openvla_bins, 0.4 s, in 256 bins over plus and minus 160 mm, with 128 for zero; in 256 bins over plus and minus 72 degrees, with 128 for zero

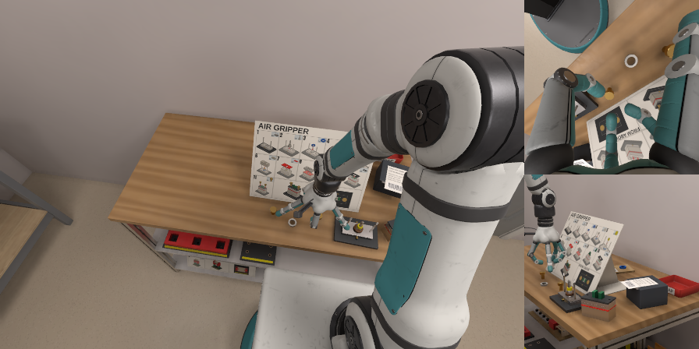R 171 125 832, -1 57 82, 21 -80 56, 41, tips 0 -29 133, 112 -37 130, 17 23 133, -17 23 133, -107 -35 134. Base. Camera 867, 0 -57 -82

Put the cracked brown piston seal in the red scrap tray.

202 129 109 128 128 128 67 128 128 128 129 128 127 128 128 128 128 128 128 128 128 128 128 128 128
